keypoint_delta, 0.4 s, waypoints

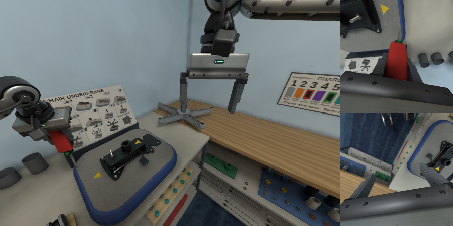R 95 118 261, 0 100 0, -100 0 3, 110. L -399 276 328, -15 94 30, -90 -1 -44, 42. Base. Head 2 27. Camera 549, 0 46 89, 100 0 0

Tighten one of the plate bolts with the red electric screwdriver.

R500500500 L541502553531499532523499487
